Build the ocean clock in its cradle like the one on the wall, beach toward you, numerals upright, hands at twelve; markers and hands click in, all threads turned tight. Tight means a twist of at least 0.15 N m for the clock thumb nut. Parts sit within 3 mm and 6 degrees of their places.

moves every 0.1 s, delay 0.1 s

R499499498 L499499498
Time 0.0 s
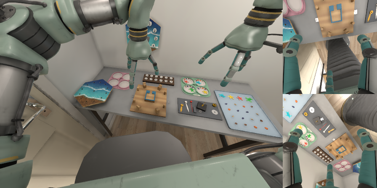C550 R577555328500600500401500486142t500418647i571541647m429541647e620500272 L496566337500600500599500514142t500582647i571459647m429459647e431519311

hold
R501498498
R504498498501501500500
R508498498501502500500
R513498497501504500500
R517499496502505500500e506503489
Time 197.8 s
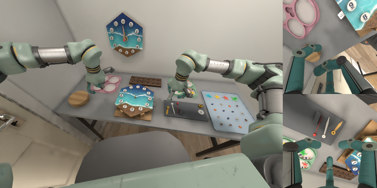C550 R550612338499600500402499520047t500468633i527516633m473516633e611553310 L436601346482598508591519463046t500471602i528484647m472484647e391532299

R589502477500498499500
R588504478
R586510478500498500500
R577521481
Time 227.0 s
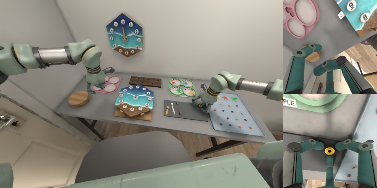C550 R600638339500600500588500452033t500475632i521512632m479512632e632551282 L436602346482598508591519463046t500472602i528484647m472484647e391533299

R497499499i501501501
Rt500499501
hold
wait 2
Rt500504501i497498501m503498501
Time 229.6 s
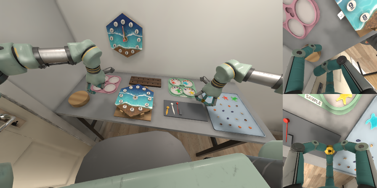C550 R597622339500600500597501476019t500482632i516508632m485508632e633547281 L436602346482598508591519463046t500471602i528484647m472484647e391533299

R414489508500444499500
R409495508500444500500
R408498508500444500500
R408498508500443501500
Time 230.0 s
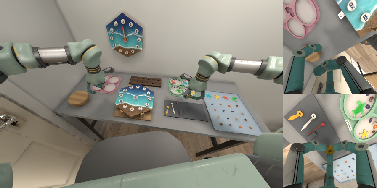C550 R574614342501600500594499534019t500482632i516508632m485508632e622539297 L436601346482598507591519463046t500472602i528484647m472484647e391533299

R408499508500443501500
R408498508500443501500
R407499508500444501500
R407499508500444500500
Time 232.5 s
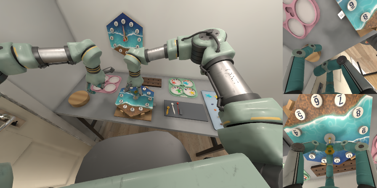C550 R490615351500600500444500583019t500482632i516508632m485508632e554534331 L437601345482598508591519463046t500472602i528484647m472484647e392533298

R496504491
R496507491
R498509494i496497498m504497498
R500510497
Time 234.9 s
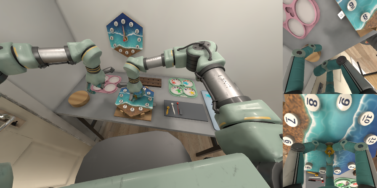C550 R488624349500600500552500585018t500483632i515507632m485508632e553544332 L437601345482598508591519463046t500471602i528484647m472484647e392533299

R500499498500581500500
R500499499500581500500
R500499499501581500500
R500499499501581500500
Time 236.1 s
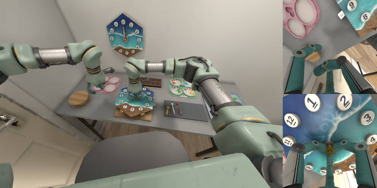C550 R488625349500600500496500400018t500483632i516508632m486508632e557558332 L437602346482598508591519463046t500472602i528484647m472484647e392533299

R500499499500581500500
R500499499500581500500
R501499499500581500500
R501499499500581500500
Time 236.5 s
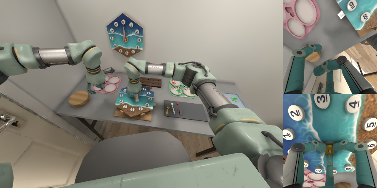C550 R488625349500600500421500439018t500483632i515508632m486508632e557565331 L437602346482598508591519463046t500471602i528484647m472484647e392533299

R501499499500581500500
R501499499500576500500
R501499499500556500500
hold
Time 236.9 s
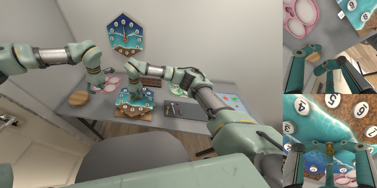C550 R488625349500600500402500520018t500482632i515507632m485508632e556571330 L437602346482598508591519463046t500472602i528484647m472484647e392533299

R501499499500514500500
hold
hold
hold
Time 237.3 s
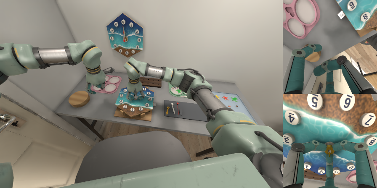C550 R489625349500600500408500539018t500482632i515507632m485508632e556573330 L437602346482598508591519463046t500471602i528484647m472484647e392533299

hold
R500499499500496500500t500503498i495498497m504497497
R500499500500491500500t500499500i499500500m501500500
R500499500500483500500t500498500i501501500m499501500
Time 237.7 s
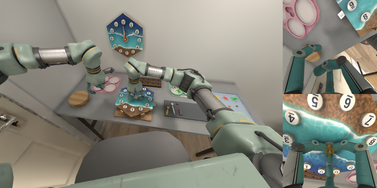C550 R488625349500600500407500537018t500482632i515508632m485508632e556573330 L437602346482598508591519463046t500471602i528484647m472484647e392533299

R500499500500474500500t500497500i502501500m498502500
R500499499500456500500t500497500i503502500m497502500
R501499499500439500500
R501499498500427500500e500482504
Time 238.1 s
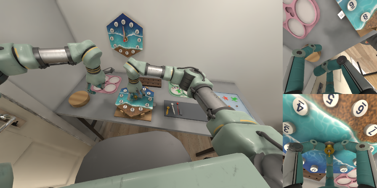C550 R488625349500600500400500505025t500478632i518509632m483509632e556571330 L437602346482598508591519463046t500472602i528484647m472484647e392533299

R501498498500421500500m499501500
R501498498500419500500i500501500m499501500
R501498498500418500500
R502499498500418500500
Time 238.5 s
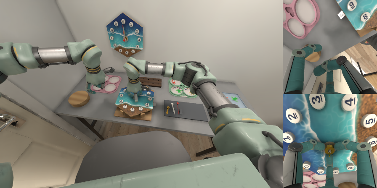C550 R488624349500600500422500437027t500478632i519510633m481510633e557564331 L437601345482598508591519463046t500471602i528484647m472484647e392533299

R502499498500418500500
R502499499500418500500
R502498499500418500500e498485501
R501498499500418500500
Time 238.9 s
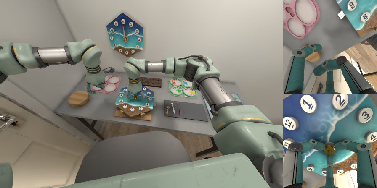C550 R489625349500600500512500401028t500478632i519511633m481511633e557557332 L437601345482598508591519463046t500472602i528484647m472484647e392533298

R501498499500418500500
R501499499500418500500
R501499500500418500500
R501499500500418500500
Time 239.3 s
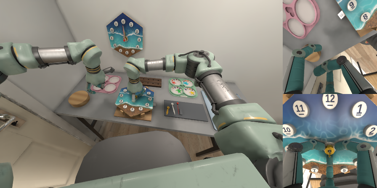C550 R489624349500600500585500447028t500478632i519511633m481511633e556552332 L437601345482598508591519463046t500471602i528484647m472484647e392533299

R501498500500418500500
R501498500500418500500
R501498500500418500500
R501499500500418500500
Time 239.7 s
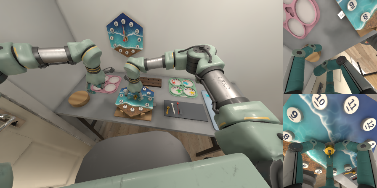C550 R489624349500600500595500533028t500478632i519511633m481511633e555547332 L437601345482598508591519463046t500472602i528484647m472484647e392533299

R500499500500418500500
R500499499500418500500
R500498499500418500500
R500498499500418500500
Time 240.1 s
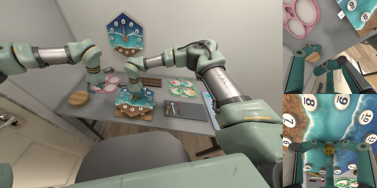C550 R489624350500600500534500594028t500478632i519511633m481511633e553543332 L437601345482598508591519463046t500471602i528484647m472484647e392533299

R500499499500422500500
R500499499500443500500
R501499499500467500500
hold
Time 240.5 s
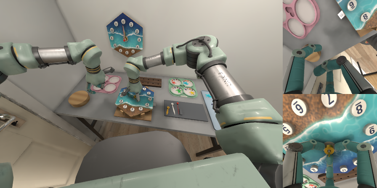C550 R489625350500600500459500591028t500478632i519511633m481511633e552540332 L437601345482598508591519463046t500471602i528484647m472484647e392533299

hold
hold
hold
R500499498500502500500t500505500i496498500m505498500
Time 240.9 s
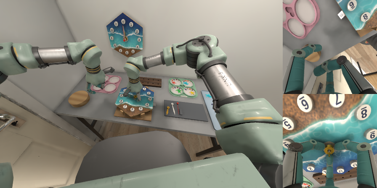C550 R489624350500600500453500588028t500478632i519511633m481511633e552539332 L437601345482598508591519463046t500472602i528484647m472484647e392533299

R500499498500504500500
R500499498500507500500t500505500i496498500m505498500
R501499499500511500500t500499500i496497500m504497500
R501499499500517500500t500500499i498499499m501499499e501508501
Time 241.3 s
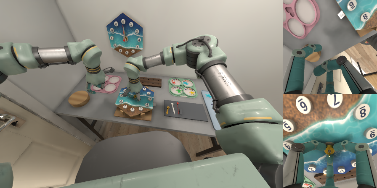C550 R488624349500600500457500590020t500481633i516509633m485509633e552539332 L437601346482598508591519463046t500471602i528484647m472484647e392533299

R501499499500526500500t500503497i495497496m504497496
R501499499500544500500t500507496i493496494m507496494
R502499499500561500500t500505497i495497496m505496496
R501498499500573500500t500504498i495498497
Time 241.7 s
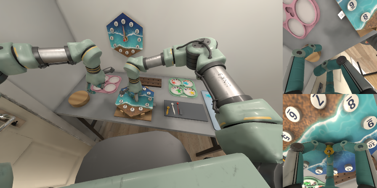C550 R489625349500600500480500598018t500481632i514508632m486509632e553541332 L437602345482598508591519463046t500472602i528484647m472484647e392533298

R501498499500578500500
R501498499500581500500t500505498i494497497m505495497
R501498498500581500500t500506497i494496496m506495496
R501498498500582500500i493496496m507494495
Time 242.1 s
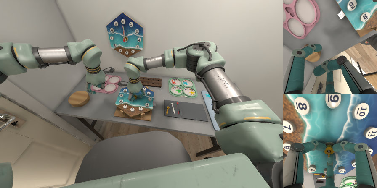C550 R489625349500600500566500575018t500481632i514508632m486508632e554544332 L437601345482598508591519463046t500471602i528484647m472484647e392533299

R501498498500582500500
R501498498500582500500
R500498498501582500500
R500498498500582500500e502518500 Le502502502
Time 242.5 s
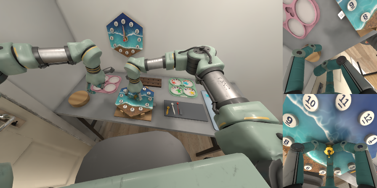C550 R489625349500600499600500496017t500482632i514508632m486508632e555548332 L437602345482598508591519463046t500472602i528484647m472484647e392533298

R500498498500581499500
R500499498500581500500
R500498499500582499500
R499498499500582500500
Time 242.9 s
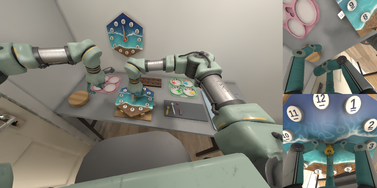C550 R489625349500600500561500420017t500482632i514508632m486508632e556553332 L437602345482598508591519463046t500471602i528484647m472484647e392533299

R499498499500582500500
R500499499500582500500
R500499499500582500500i493495495m506493495e499523498
R500498500500582500500
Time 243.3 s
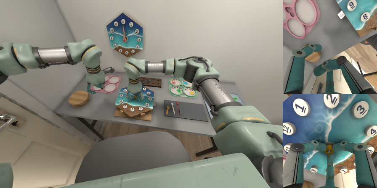C550 R488625349500600500476500403017t500482632i514508632m487508632e557558332 L437602346482598508591519463046t500471602i528484647m472484647e392533299

R500499500500581500500
R500498500500581500500
R501498500500581500500
R501499500500582500500
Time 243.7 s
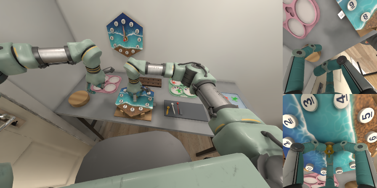C550 R488625349500600500410500457017t500482632i514508632m486508632e557565331 L437601346482598508591519463046t500472602i528484647m472484647e392533299

R501499500500578500500
R501498500500557500500
R501498499500533500500
Ri495496496m505494496
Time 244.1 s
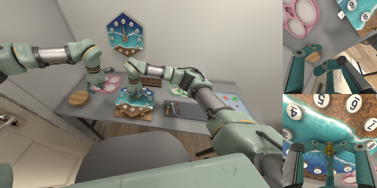C550 R488625349500600500405500532017t500481632i514508632m486508632e556571330 L437601346482598508591519463046t500471602i528484647m472484647e392533299

Rt500504497i497497497m503495497
hold
hold
hold
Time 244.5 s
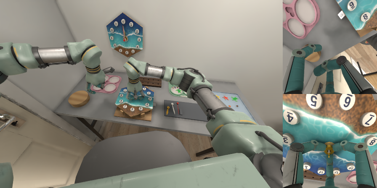C550 R488625349500600500408500538018t500481632i514508632m486508632e556572330 L437601345482598508591519463046t500472602i528484647m472484647e392533298

R501498499500496500500t500503499i498498499m502498499
R501498499500491500500t500501500i500500501m501500500
R501498499500483500500t500498500i501501500m499501500
R501499499500474500500t500497500i502501500m498501500
R501499498500456500500t500497499i503501499m497501499
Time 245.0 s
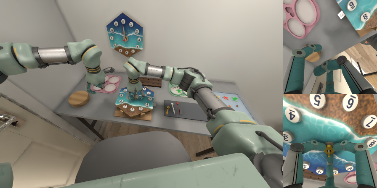C550 R488625349500600500405500531020t500480633i515509633m486508633e556571330 L437601345482598508591519463046t500471602i528484647m472484647e392533299

R501499498500440500500
R501499498500427500500t500500499e500484503
R501499498500421500500t500501500i501501500m498501500
R501498498500419500500t500501501m498501501
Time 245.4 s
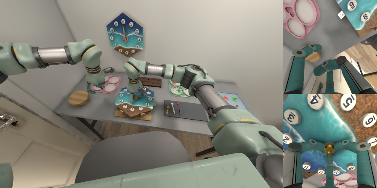C550 R488625349500600500403500476025t500477632i518509632m483509632e557567331 L437601345482598508591519463046t500472602i528484647m472484647e392533299

R501498498500418500500i501501501m498501501
R501498498500418500500
R502499499500418500500
R502499499500418500500m500501500
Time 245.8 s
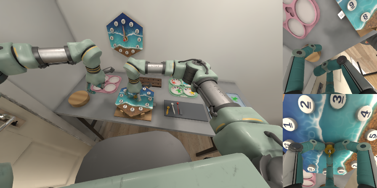C550 R488625349500600500448500415027t500478632i518510632m481510632e557560332 L437601345482598508591519463046t500471602i528484647m472484647e392533299

R502499499500418500500
R501498499500418500500
R501498499500418500500
R501498500500418500500
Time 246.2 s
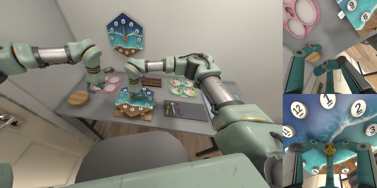C550 R489625349500600500544500410027t500478633i519510633m481511633e556554332 L437601345482598508591519463046t500471602i528484647m472484647e392533299

R501498500500418500500
R501499500500418500500
R501499500500418500500e496492500
R501499500500418500500
